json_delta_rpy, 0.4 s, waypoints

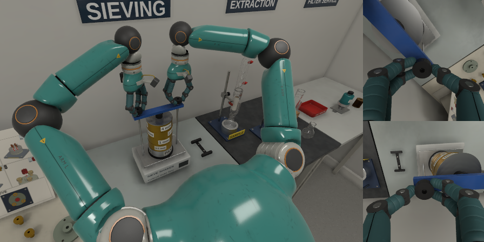R 455 -87 330, 0 1 -100, 1 100 1, 22, tips 0 -20 145, 12 19 146, -12 20 146. L 454 76 330, 0 0 -100, -73 68 0, 22, tips 0 20 145, 12 -20 147, -12 -19 146. Base. Camera -99 218 729, 67 -39 -63, -48 -88 4

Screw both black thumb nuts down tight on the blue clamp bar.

{"right": {"position": {"x": -0.6, "y": 0.2, "z": 0.0}, "rotation": {"roll": -0.1, "pitch": 0.1, "yaw": -11.4}, "grip": 0.06, "thumb": {"thumb_x": 0.0, "thumb_y": 15.3, "thumb_z": -5.8}, "index": {"index_x": 0.0, "index_y": -9.9, "index_z": -3.1}, "middle": {"middle_x": 0.0, "middle_y": -10.8, "middle_z": -3.6}}, "left": {"rotation": {"roll": 0.0, "pitch": 0.0, "yaw": -11.5}, "grip": 0.06, "thumb": {"thumb_x": 0.0, "thumb_y": -13.9, "thumb_z": -5.2}, "index": {"index_x": 0.0, "index_y": 11.5, "index_z": -3.6}, "middle": {"middle_x": 0.0, "middle_y": 11.1, "middle_z": -3.9}}, "base": {"forward": -0.1, "left": -0.1, "turn_left": 0.0}}
